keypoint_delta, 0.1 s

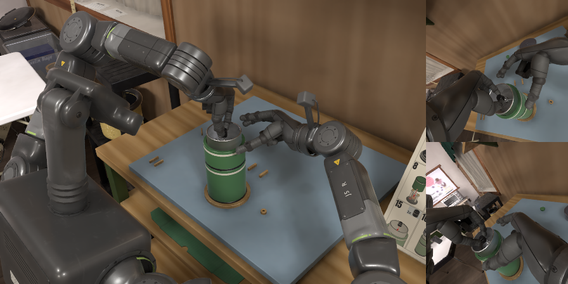R 35 549 780, -91 38 14, 16 1 99, 96, tips 16 -10 123, 24 104 125, 6 105 125, -10 40 66, -21 39 59. L -10 535 786, 0 100 1, -40 1 -91, 4, tips 16 -34 124, 16 -59 125, 6 -45 63, -10 -43 56, -22 -41 51. Base. Camera 745, -4 59 81, 100 6 0

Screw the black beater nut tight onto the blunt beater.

R483499502500501500501501500t500500500i500500500m500500500r500500500l500500500 L500501500501501504498501495t502489497i502511496m500500500r500500500l500500500 B500500500
